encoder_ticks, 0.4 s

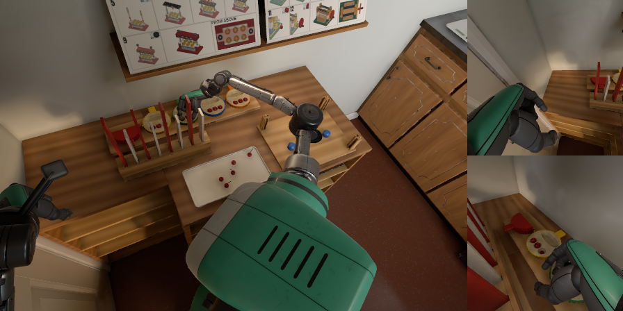R joints 94 81 -77 86 119 -58 7, 568 -379 88, -9 56 -82, 100 5 -8, 13, tips 15 27 124, 15 67 125, 6 43 74, -10 40 66, -21 39 59. L joints 132 44 -64 94 93 -99 60, 498 126 402, 0 -29 -96, -100 0 0, 23, tips 14 -20 124, 15 -73 125, 6 -43 74, -10 -40 66, -22 -39 59. Torso joints 153. Base. Camera 151 129 923, 18 -48 -86, -87 -49 9
3116,2972,1172,3032,3403,1390,2125,13,15,27,124,15,67,125,6,43,74,-10,40,66,-21,39,59,3553,2551,1318,3119,3105,922,2729,23,14,-20,124,15,-73,125,6,-43,74,-10,-40,66,-22,-39,59,153,0,0,2048

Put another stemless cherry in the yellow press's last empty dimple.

3083,3096,1196,3070,3544,1272,1906,13,15,27,124,15,67,125,6,43,74,-10,40,66,-21,39,59,3553,2552,1318,3119,3104,922,2728,23,15,-20,124,15,-73,125,6,-43,74,-10,-40,65,-21,-39,59,153,0,0,2048
